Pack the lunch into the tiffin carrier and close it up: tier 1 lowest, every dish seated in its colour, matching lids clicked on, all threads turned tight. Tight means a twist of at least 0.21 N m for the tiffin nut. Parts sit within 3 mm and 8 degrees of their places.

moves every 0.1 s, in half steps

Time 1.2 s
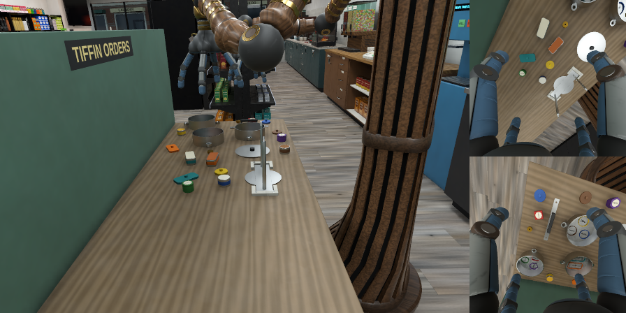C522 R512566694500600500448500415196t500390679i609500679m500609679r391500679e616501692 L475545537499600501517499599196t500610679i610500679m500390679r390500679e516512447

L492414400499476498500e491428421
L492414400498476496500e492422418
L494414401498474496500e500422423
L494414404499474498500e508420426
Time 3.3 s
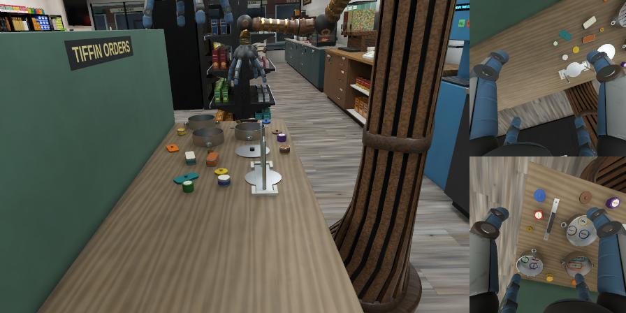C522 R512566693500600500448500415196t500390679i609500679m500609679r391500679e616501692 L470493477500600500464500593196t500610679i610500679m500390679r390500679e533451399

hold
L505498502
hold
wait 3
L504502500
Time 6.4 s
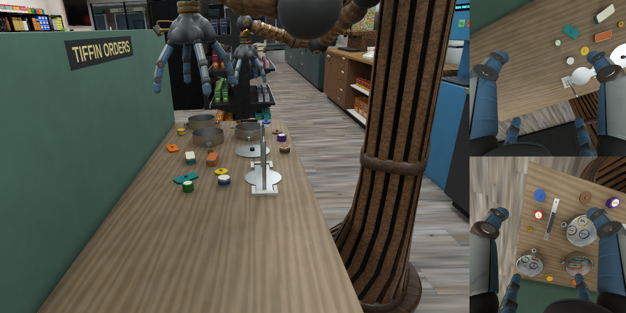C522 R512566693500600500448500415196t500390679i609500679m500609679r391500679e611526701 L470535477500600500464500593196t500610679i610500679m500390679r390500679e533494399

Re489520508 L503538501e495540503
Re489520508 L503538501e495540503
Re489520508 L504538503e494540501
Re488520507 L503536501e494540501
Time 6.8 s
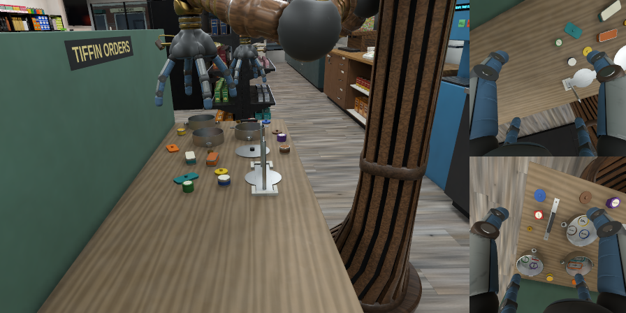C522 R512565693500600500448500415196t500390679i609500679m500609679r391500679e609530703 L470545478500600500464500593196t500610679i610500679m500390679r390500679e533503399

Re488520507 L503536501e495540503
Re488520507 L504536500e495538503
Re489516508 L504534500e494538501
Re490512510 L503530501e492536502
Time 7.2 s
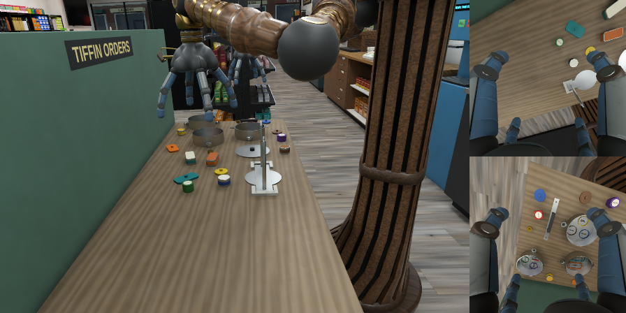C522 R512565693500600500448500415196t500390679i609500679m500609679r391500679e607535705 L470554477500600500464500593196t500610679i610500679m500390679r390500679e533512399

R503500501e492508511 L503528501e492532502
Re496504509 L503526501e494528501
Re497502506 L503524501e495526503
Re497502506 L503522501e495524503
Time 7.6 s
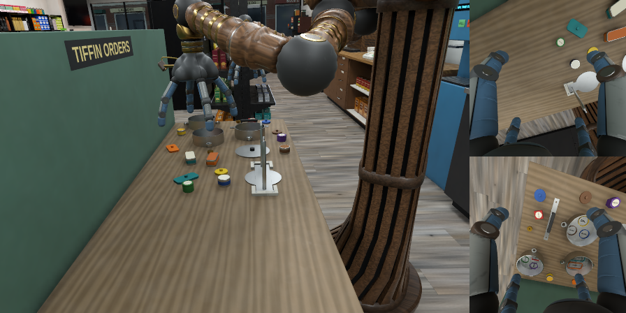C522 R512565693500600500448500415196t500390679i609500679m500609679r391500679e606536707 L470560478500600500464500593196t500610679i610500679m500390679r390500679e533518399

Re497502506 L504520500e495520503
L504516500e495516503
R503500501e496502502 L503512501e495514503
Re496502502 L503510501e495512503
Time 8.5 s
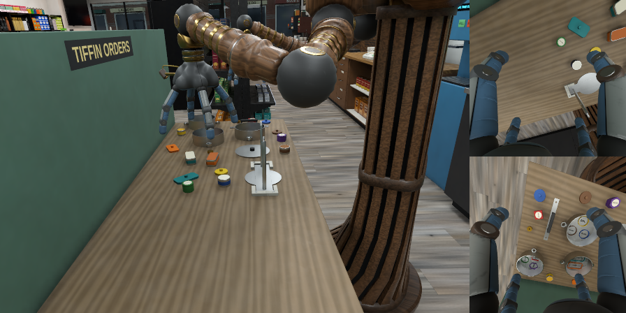C522 R512566693500600500448500415196t500390679i609500679m500609679r391500679e606536708 L470565478500600500464500593196t500610679i610500679m500390679r390500679e533523399

Re500492504
Re507470512
Re514452517
Re514442517
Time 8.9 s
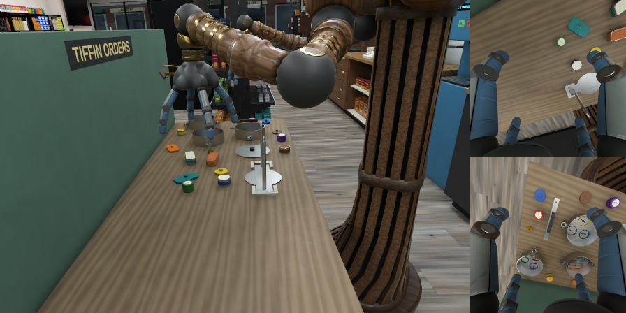C522 R511566693500600500448501415196t500390679i609500679m500609679r391500679e608530711 L470565478500600500464500593196t500610679i610500679m500390679r390500679e533523399

Re513442516
Re512440514
Re513444511
Re512442509
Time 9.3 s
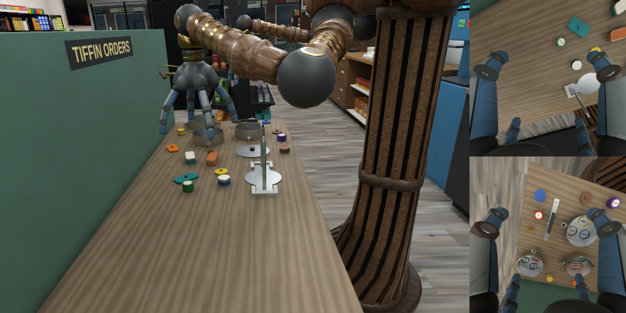C522 R512566693501600500448501415196t500390679i609500679m500609679r391500679e611517714 L470565478500600500464500593196t500610679i610500679m500390679r390500679e533523399

Re511438508
Re507438505
Re504438503 Le496498500
Re500438500
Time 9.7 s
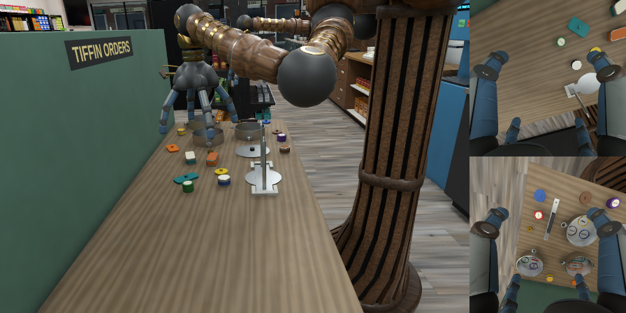C522 R512566693500600500448501415196t500390679i609500679m500609679r391500679e613503715 L470565478500600500464500593196t500610679i610500679m500390679r390500679e533523399

Re504438498 L503498501
Re500438496
Re496442493
Re496448493
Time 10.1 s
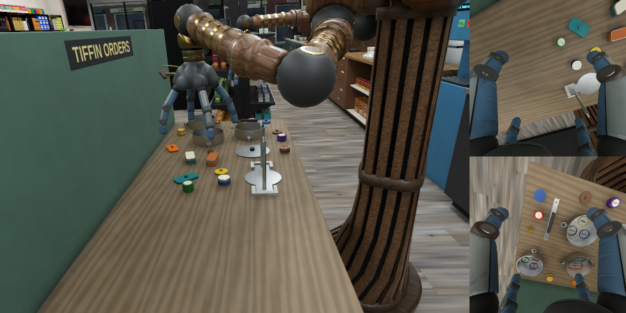C522 R512566693500600500448500415196t500390679i609500679m500609679r391500679e613489714 L470565478500600500464500593196t500610679i610500679m500390679r390500679e533523399

hold
hold
hold
hold
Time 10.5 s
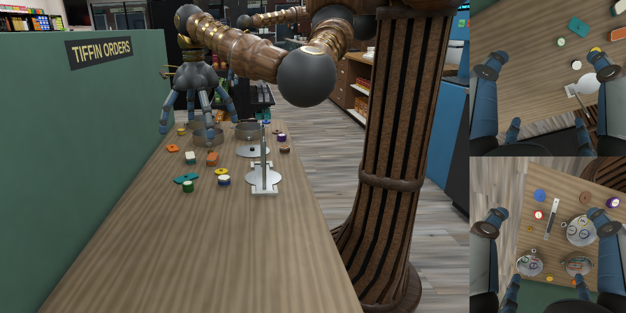C522 R512566693500600500448500415196t500390679i609500679m500609679r391500679e613486714 L470565478500600500464500593196t500610679i610500679m500390679r390500679e533523399

Ri502500499r498500499
Ri511500496r489500496
Ri517500492r483500492
Ri524500487r476500487
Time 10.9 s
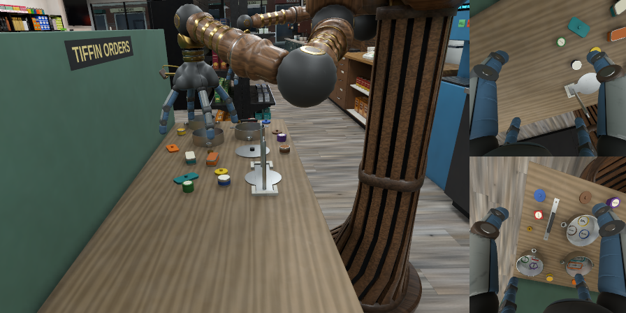C522 R512566693500600500448500415196t500390679i622500674m500609679r378500674e614486714 L470565478500600500464500593196t500610679i610500679m500390679r390500679e533523399

Ri525500484r475500484
Ri519500487r481500487
Ri511500491r489500491
Ri505500496r495500496
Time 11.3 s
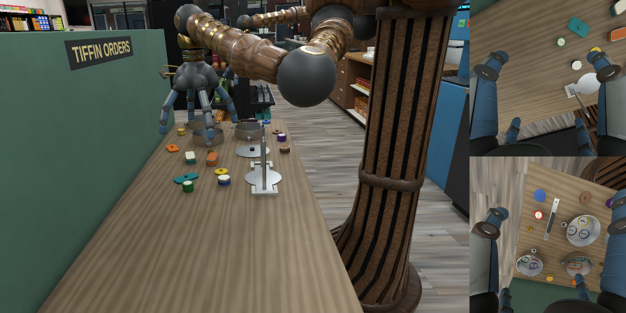C522 R512566693500600500448500415196t500390679i644500659m500609679r356500659e614486714 L470565478500600500464500593196t500610679i610500679m500390679r390500679e533523399

hold
R505508504498506501500t500505500m500495500
R508528511496518502500t500510500m500490500e506514503
R513552520496530505500t500512500m500489500e517528507
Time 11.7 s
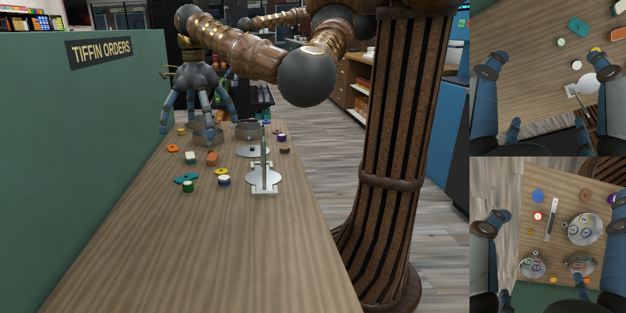C522 R512570695499600498440498420184t500398679i646500657m500602679r354500657e614487714 L470565478500600500464500593196t500610679i610500679m500390679r390500679e533523399

R517574527492544506500t500510500m500489500e531548511
R520592533490554510500t500507500m500489500e541564512
R521600534491560512500t500505500m500489500e547570511
R522602533492560511500t500505500m500489500e545570508
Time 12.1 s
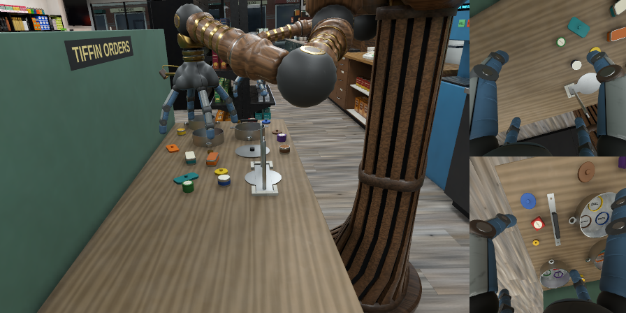C522 R516591702491599493413489452161t500408679i646500658m500588679r354500658e623500717 L470565478500600500464500593196t500610679i610500679m500390679r390500679e533523399

R521596532495556512500t500506500m500489500e548566504
R519582526495548512500t500507500m500489500e537560501
R513560520496536509500t500508500m500489500
R509540513498524505500t500508500m500489500
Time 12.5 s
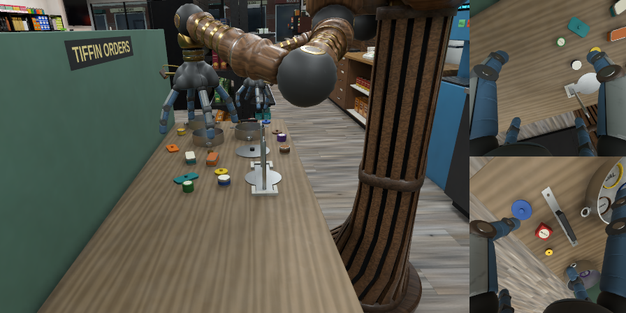C522 R518606707483598494404482481142t500415679i646500658m500577679r354500658e632512717 L470565478500600500464500593196t500610679i610500679m500390679r390500679e533523399

R505516504t500508500m500488500
Rt500508500m500488500
Rt500508500m500488500
Rt500508500m500488500
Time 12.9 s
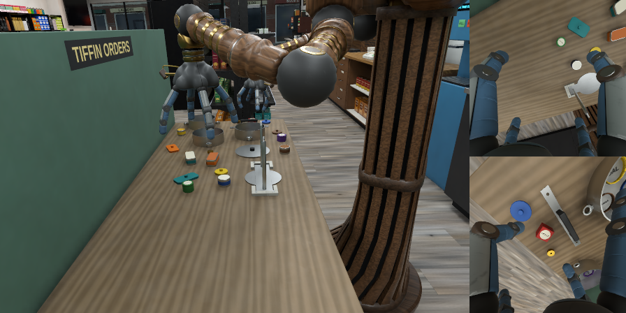C522 R519608707482598495403481485115t500427679i646500658m500561679r354500658e633514717 L470565478500600500464500593196t500610679i610500679m500390679r390500679e533523399

Rt500510500m500488500
Rt500511500m500487500
Rt500512500m500487500
Rt500512500m500487500
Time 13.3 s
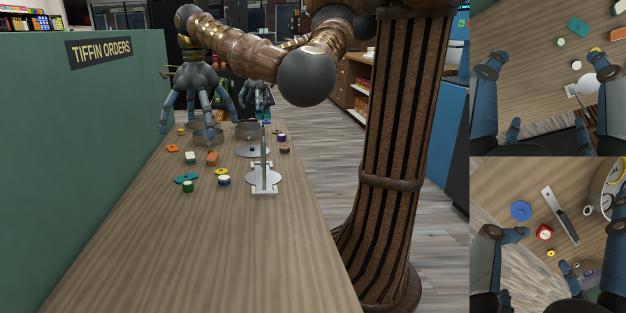C522 R519608707482598495403481485086t500441679i646500658m500546679r354500658e633514717 L470565478500600500464500593196t500610679i610500679m500390679r390500679e533523399

R503498501t500513500m500493500
Rt500513499m500494499
R504498500t500513500m500495500
Rt500509500m500498500
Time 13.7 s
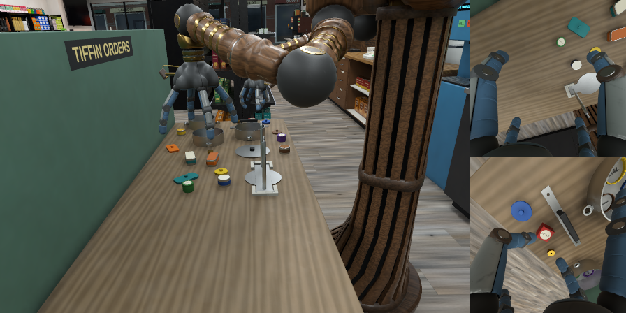C522 R519608707482598495403481485062t500457679i646500658m500538679r354500658e633514717 L470565478500600500464500593196t500610679i610500679m500390679r390500679e533523399

Rt500502499i498500501m500494498r502500501
R502502499t500502500i500500499m500499500r500500499
R502516499i501500499m500498499r499500499
R502534499t500504499i498500502m500498499r502500502
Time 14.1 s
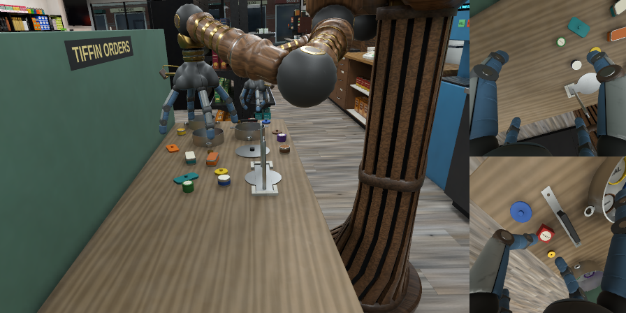C522 R519611707482598495403481485056t500460679i646500657m500536678r354500657e633515717 L470565478500600500464500593196t500610679i610500679m500390679r390500679e533523399

R500550500501502502500t500501500i501500500m500501500r499500500e489528497
R500558500t500501499m500499500e491530496
R502552499t500502500i497500503m500498500r503500503
R502538499i495500504r505500504
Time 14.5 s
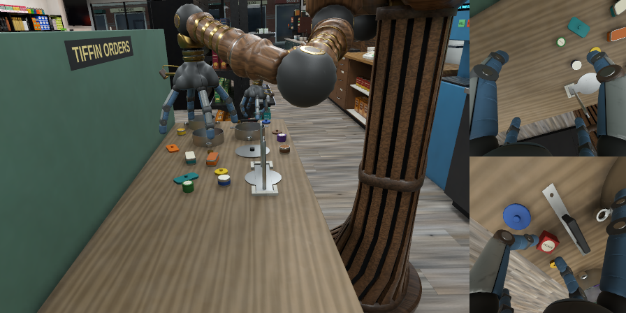C522 R519622707481598495403481486053t500462678i644500659m500534678r356500659e632521716 L470565478500600500464500593196t500610679i610500679m500390679r390500679e533523399

R504528498
R504520498t500499501i503500497m500502501r497500497
R503510501t500500501m500504501
hold
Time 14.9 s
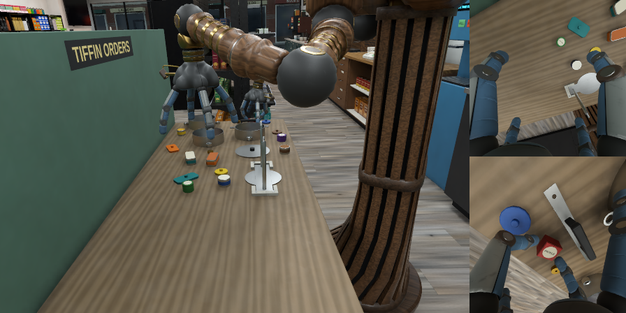C522 R519626707481598495403480486054t500463679i645500658m500536679r355500658e631524715 L470565478500600500464500593196t500610679i610500679m500390679r390500679e533523399

Rt500501500
hold
R502498499t500503500m500498500
Rt500505500m500495500
Rt500505500
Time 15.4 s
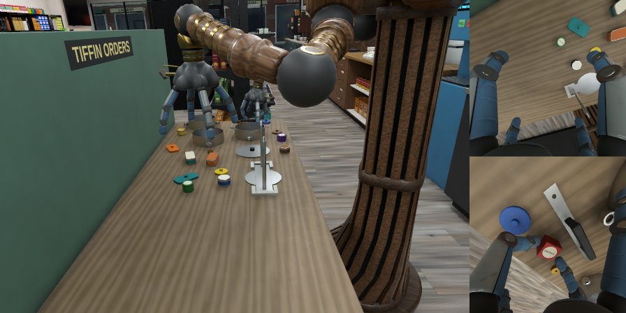C522 R519626707481598495403480486050t500466679i646500658m500535679r354500658e631524715 L470565478500600500464500593196t500610679i610500679m500390679r390500679e533523399

Rt500506500m500495500
Rt500505500m500495500
Rt500505500m500495500
Rt500505500m500495500
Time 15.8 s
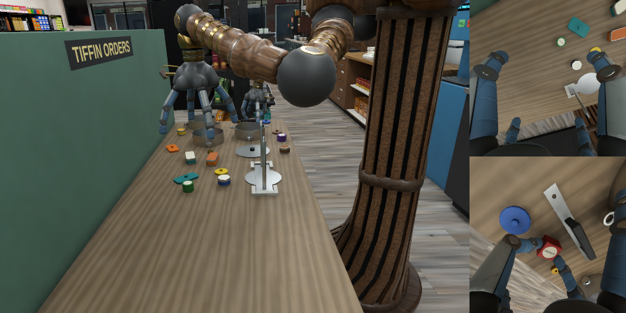C522 R519626707481598495403480486038t500472679i646500658m500530679r354500658e631524715 L470565478500600500464500593196t500610679i610500679m500390679r390500679e533523399

Rt500502499m500497499
Rt500502498i496500504m500496497r504500504
Ri493500506r507500506
Rt500505498m500495498
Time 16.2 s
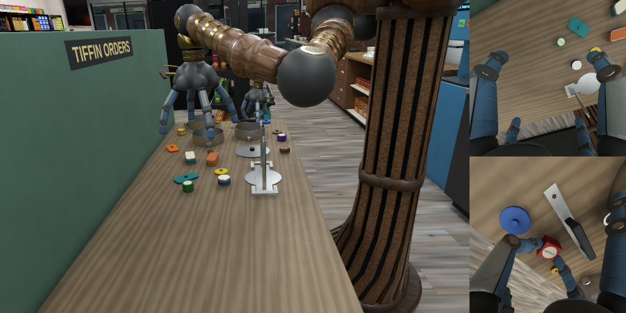C522 R519626707481598495403480486037t500472679i641500662m500529678r359500662e631524715 L470565478500600500464500593196t500610679i610500679m500390679r390500679e533523399

Rt500505499i496500503r504500503
Ri496500503r504500503
R502496499i496500503r504500503
R502480499
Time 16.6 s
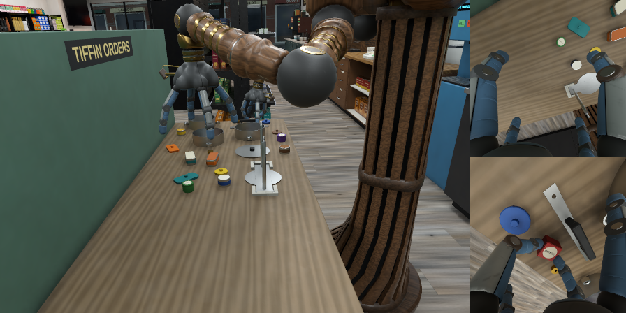C522 R519626707481598495403481486036t500474679i636500666m500529679r364500665e631524715 L470565478500600500464500593196t500610679i610500679m500390679r390500679e533523399

R502462499e500474504
R503438501
R503422501
R502428499
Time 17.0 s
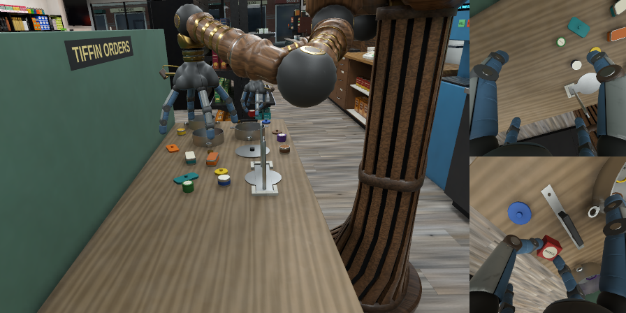C522 R519612707481598496403480486036t500474679i635500666m500529679r365500666e633517717 L470565478500600500464500593196t500610679i610500679m500390679r390500679e533523399

R502444499e502466504
R503468501
R503488501
R502498499
hold
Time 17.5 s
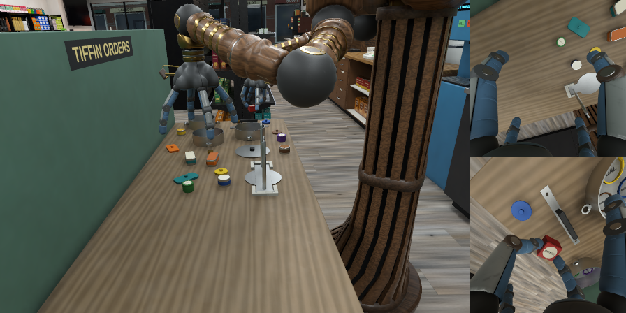C522 R519606707481598495403480486036t500474679i635500666m500529679r365500666e634512717 L470565478500600500464500593196t500610679i610500679m500390679r390500679e533523399

hold
B499499505
B497496515
B495492527
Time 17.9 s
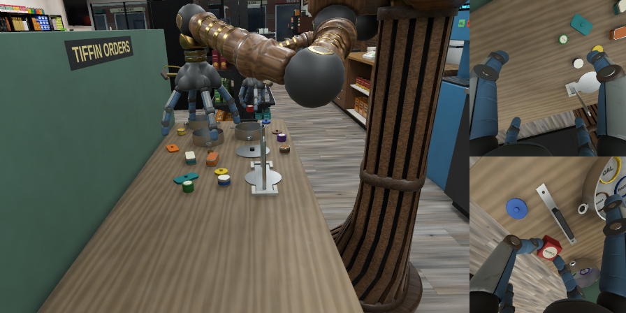C522 R516606706481598495403480484036t500474679i635500666m500529679r365500666e631512718 L472565475500600500462500593196t500610679i610500679m500390679r390500679e536523398

B493489537
B492487547
B490485556
B489482563
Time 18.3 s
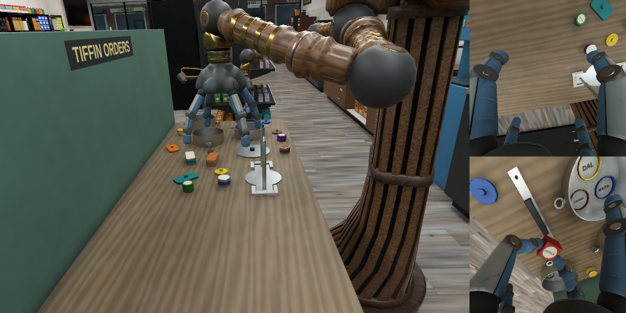C522 R498606690482598492407480468036t500474679i635500666m500529679r365500666e612512720 L492565455500600500447500585196t500610679i610500679m500390679r390500679e563523390

B488480569
B488479574
B487479577
B487479577
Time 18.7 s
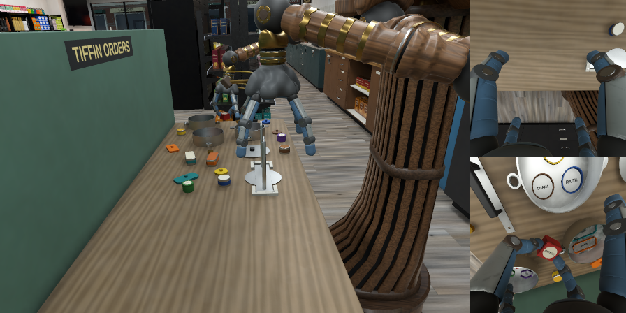C522 R477606664484598488417480448036t500474679i635500666m500529679r365500666e582512719 L525565434500600500429500571196t500610679i610500679m500390679r390500679e608523387

B487479577
B487479575
B488480570
B489482564
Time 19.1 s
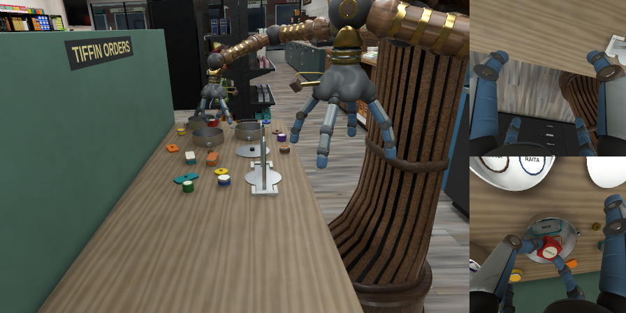C522 R464606634487598485430481431036t500474679i635500666m500529679r365500666e553512711 L561565421500600500416500554196t500610679i610500679m500390679r390500679e653523393

B490484557
B492487548
B493490538
B495493527
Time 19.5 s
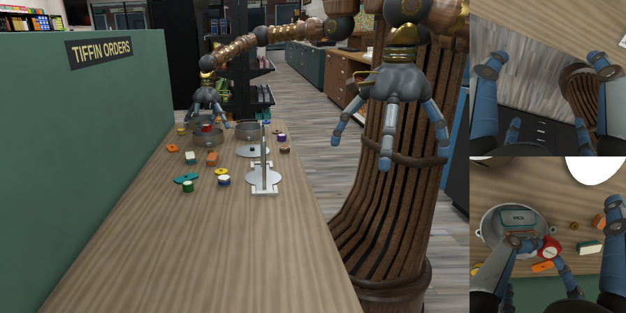C522 R458606615490598484440481422036t500474679i635500666m500529679r365500666e534512702 L584565417500600500409500542196t500610679i610500679m500390679r390500679e681523403

B497495516
hold
hold
hold
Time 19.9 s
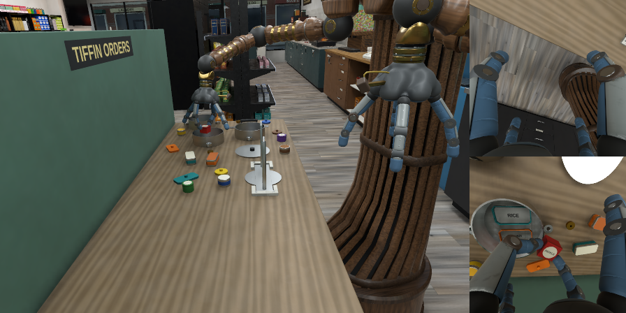C522 R458606613490598483442481421036t500474679i635500666m500529679r365500666e531512701 L586565416500600500408500540196t500610679i610500679m500390679r390500679e686523405

hold
hold
hold
hold
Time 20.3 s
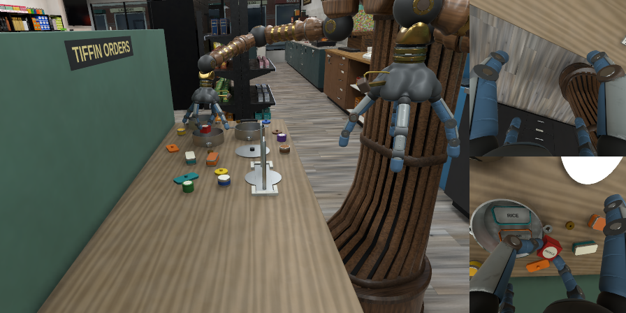C522 R458606612490598483442480421036t500474679i635500666m500529679r365500666e531512701 L587565416500600500408500540196t500610679i610500679m500390679r390500679e686523405

R500498525500496500500t500504498i499500501m501495499r501500501
R498498551500494500500
R498498576500490500500e533500532
R495500596500488500500i501500499r500500499e540498537
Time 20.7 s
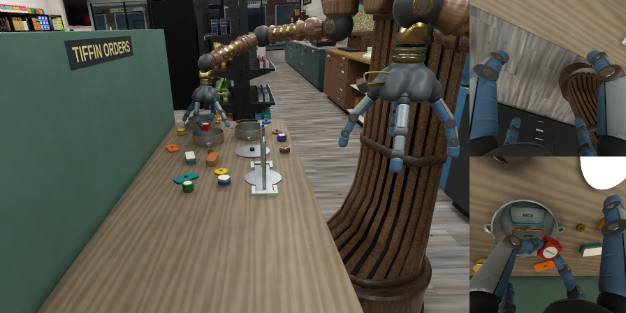C522 R457606625491598483447481418036t500474679i634500667m500529680r366500667e536512705 L586565416500600500408500540196t500610679i610500679m500390679r390500679e686523405

R492500611500486500500e542502536
R492500620500484500500e544504535
R493500622500484500500i499500500r499500500e539500531
R493500622500484500500e537500528
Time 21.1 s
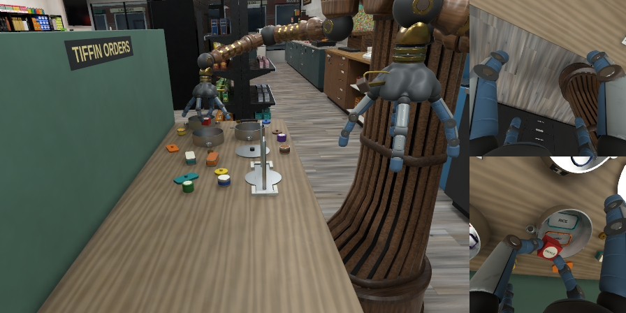C522 R455607648493598482456480413036t500474679i635500666m500529680r365500666e546512714 L587565416500600500408500540196t500610679i610500679m500390679r390500679e686523405

R493498622502484499500e532504521
R493498622503486501500e525506516
R493500622503486501500r500500499e526506515
R494500619500484500500e516506509
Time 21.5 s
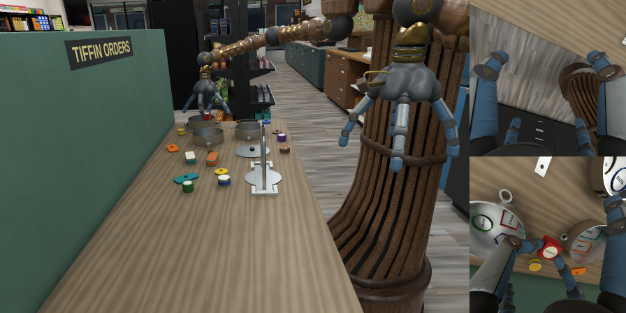C522 R453607678496598481468481407036t500474679i634500667m500529680r366500667e554513719 L586565417500600500408500540196t500610679i610500679m500390679r390500679e686523405

R493500610500484500500r501500500e509506504
R493500597503488501500e503506501
R495502575503490501500e499506498
R499500553e496504497
